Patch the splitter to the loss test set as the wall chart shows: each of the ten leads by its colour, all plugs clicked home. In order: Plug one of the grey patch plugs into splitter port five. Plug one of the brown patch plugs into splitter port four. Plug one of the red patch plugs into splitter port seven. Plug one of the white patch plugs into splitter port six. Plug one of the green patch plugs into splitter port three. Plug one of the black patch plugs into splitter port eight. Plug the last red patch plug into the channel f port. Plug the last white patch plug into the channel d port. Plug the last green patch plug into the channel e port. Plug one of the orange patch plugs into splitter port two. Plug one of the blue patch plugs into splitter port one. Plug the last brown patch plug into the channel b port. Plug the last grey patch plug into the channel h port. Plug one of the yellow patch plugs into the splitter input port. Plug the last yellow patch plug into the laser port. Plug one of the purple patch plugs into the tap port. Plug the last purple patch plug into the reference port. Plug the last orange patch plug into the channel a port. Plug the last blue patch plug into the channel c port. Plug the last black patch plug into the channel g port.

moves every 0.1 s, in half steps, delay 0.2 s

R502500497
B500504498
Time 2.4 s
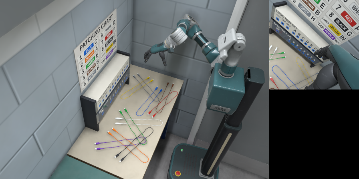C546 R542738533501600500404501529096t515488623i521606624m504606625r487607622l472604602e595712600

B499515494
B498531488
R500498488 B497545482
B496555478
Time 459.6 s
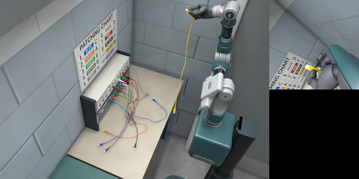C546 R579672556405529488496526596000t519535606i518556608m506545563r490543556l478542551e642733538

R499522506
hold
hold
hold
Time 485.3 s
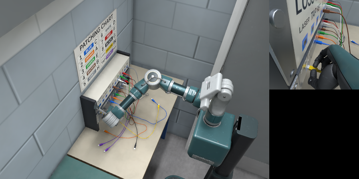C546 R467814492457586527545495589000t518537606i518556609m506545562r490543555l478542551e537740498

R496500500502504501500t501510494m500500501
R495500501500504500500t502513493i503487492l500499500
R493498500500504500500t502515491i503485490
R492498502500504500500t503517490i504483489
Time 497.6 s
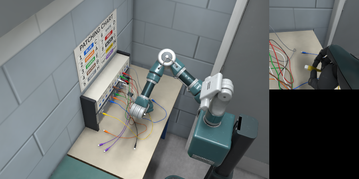C546 R520793494474585547580491560000t517536606i519556609m506545563r490543556l478542551e551710506

R411466458499464502500t501507497
R405472468500466500500
R400482477500468500500t501508496i501491494
R398490487500470500500t501510495i501490493e478522482
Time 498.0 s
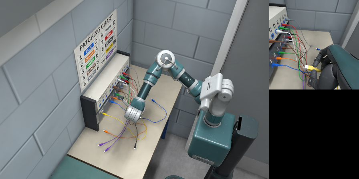C546 R501785484463585538561492579000t517536606i519556609m506545563r490543556l478542551e547707497

R403500498501474503500t501511494i502488492
R413510508501480503500t502513494i503487492
R434518516499486502500t502514493i503486491
R460522520
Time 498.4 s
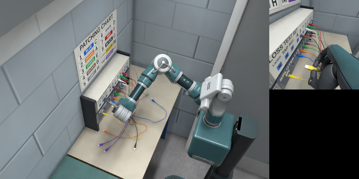C546 R482784482457585530546492588000t517536606i518556609m506545563r490543556l478542551e544710494

R481518516
R494508506502500501500t501512494i502487492
R500502500t501508496i502491494
Rt500506497i500492495
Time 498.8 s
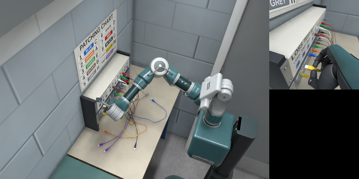C546 R471788486455585527541492591000t517536606i519556609m506545563r490543556l478542551e541714494

Ri499493495
Rt501506497
hold
R502498497
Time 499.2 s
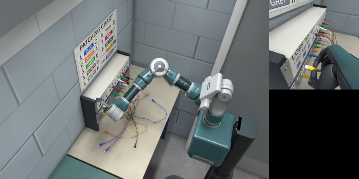C546 R471788486455585528540492591000t517536606i518556609m506545563r490543556l478542551e541715494

hold
R496500500497504498500
R489502503493508496500
R485502505493508496500
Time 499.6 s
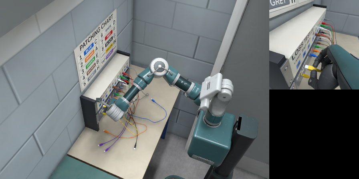C546 R471788486455585528540492591000t517536606i519556609m506545563r490543556l478542551e541715494

R487500506495504497500
R491498504
hold
hold
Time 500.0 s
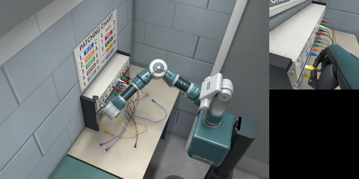C546 R468788488459587525544495589000t517536606i519556609m506545563r490543556l478542551e540717493

hold
hold
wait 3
R500500500
R499502502
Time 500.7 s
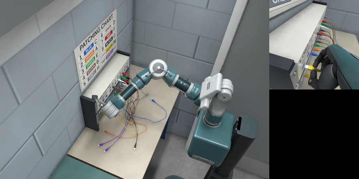C546 R468788488459587525544495589000t517536606i519556608m506545563r490543556l478542551e540717493

R497502501
R496502500
R496500500
R496498500
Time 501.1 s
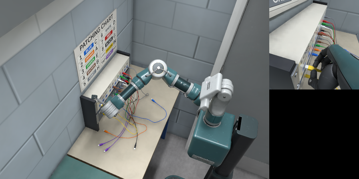C546 R467789488459587525544495589000t517536606i519556608m506545563r490543556l478542551e540717493

hold
Rt501508497i502492496
Rt501509496i502490495
Rt501510495i502489494
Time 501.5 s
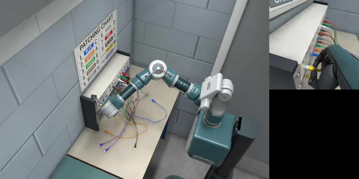C546 R466789489459587525544495589000t517536606i519556608m506545563r490543556l478542551e540718493

Rt501512494i501488492
Rt502513493i500487491
R499500497i498487491
Ri500486491
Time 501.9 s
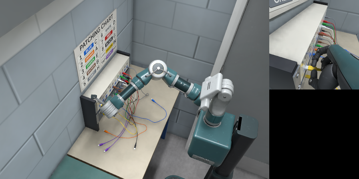C546 R466789489458587525544495589000t516536606i521556609m506545563r490543556l478542551e540718493

Rt503512494i501487492
Rt503508496i501490494
Rt503507497i501492495
Rt502506497
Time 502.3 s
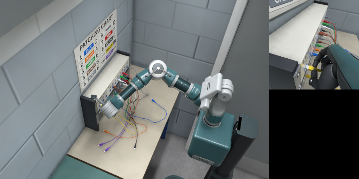C546 R466789489458587525544495589000t516536606i520556609m506545563r490543556l478542551e539718493

R498496496t502507497i501491495
R497494493t502509496i501490494
Rt502510495i501489493
Rt502512494i501488492
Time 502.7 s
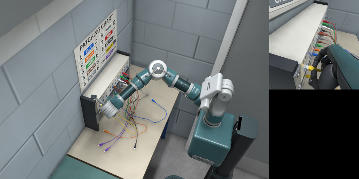C546 R466789489459587526544495589000t517536606i520556609m506545563r490543556l478542551e539718493

Rt503513493i502486491
Rt503514492
hold
Ri502485490
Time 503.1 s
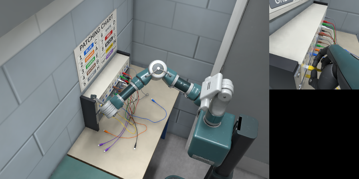C546 R466788488459587526545495589000t517536606i520556609m506545563r490543556l478542551e539718492

hold
hold
R500498496500502500500t504520487i504480484
R499498495t504521487i504479484
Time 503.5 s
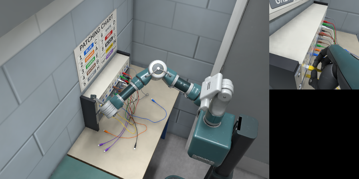C546 R466788488458587526545495589000t516536606i519556609m506545563r490543556l478542551e539718492

R496498495500502500500t505522486i505478483
R495498497500502500500
R493498496500504500500
R492500498
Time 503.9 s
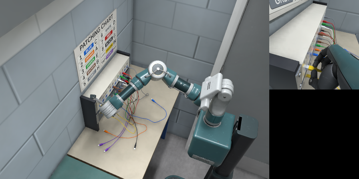C546 R466788488459587526546495589000t516536606i518557609m506545563r490543556l478542551e539718491

R491500499500502500500
R493498500500502500500
R492498502502502501500
R490498501
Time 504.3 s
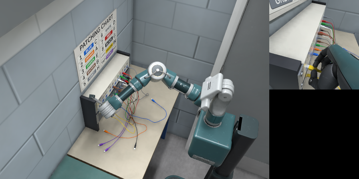C546 R465788488460588527548495588000t517536606i518557609m506545563r490543556l478542551e538719490

R487498502
hold
R487498502
hold
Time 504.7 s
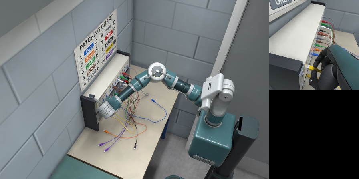C546 R465788488460587528549495587000t517536606i518557609m506545563r490543556l478542551e538719490

hold
R496500500
R498500499
R504500498
R508498495
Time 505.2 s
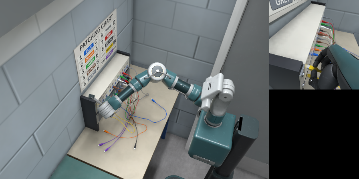C546 R465788488460587528549495587000t517536606i518557609m506545563r490543556l478542551e538719490

hold
hold
Rt502518489i504481487
Rt501514492i503485490m500501498r499501499l500500499
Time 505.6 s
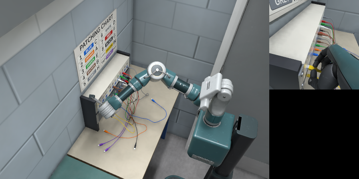C546 R465788488459587528548495587000t518536606i518556609m506545563r490543556l478542551e538718490

Rt501510494i503488492m500501499
R501500498500502500500
R500498500500504500500m500499501l500500501
R498498499500504500500
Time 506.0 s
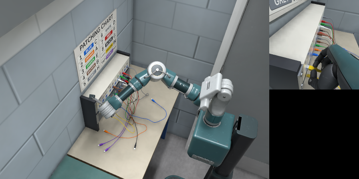C546 R465788488460587528549495587000t517536606i518556609m506546562r489544555l478542550e538718490

R496498500500504500500
R496500500500504500500t502513493i503487491r500499500
R493498500500504500500t502515492i503485490
R493498500500504500500t503517490i504483488
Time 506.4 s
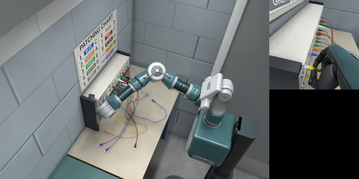C546 R465788488461587529552495585000t517536606i518556609m506545562r489544555l477542551e538719490

R493498500t503519489i504481487
R490498501501502503500t504521487i505479484
R490498501502502501500t504522486i505478483
R488498500
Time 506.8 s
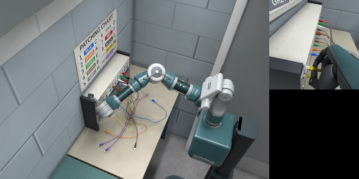C546 R465788488462588529553495584000t516536606i518557609m506545562r490543555l477542551e537720489

R487500502
R487500502499500502500
R486498501
hold
